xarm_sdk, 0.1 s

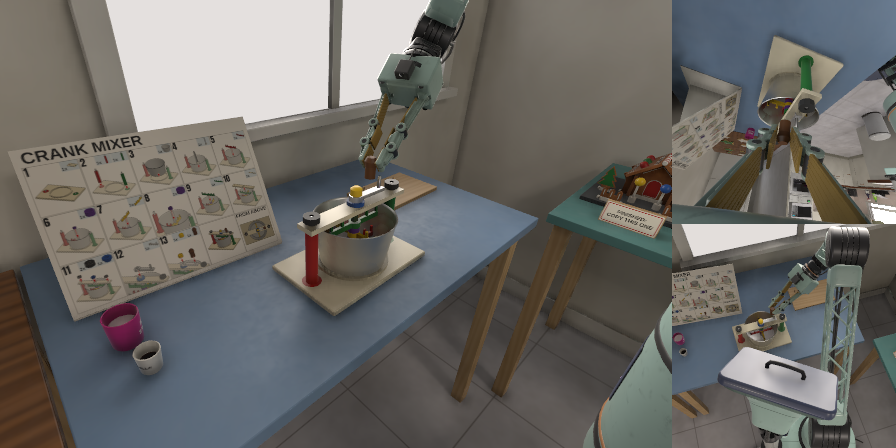R 629 218 217, -42 63 -65, -84 -55 1, 25. Base. Camera -10 607 488, 78 -37 -51, -41 -91 3
arm.set_servo_cartesian([628.6, 218.3, 216.6, 179.3, 49.5, -57.2])
arm.set_gripper_position(122)
base.move(0.0, 0.0, 0.0)

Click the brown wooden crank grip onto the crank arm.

arm.set_servo_cartesian([628.6, 218.3, 211.6, 179.3, 49.4, -57.3])
arm.set_gripper_position(76)
base.move(0.0, 0.1, 0.0)
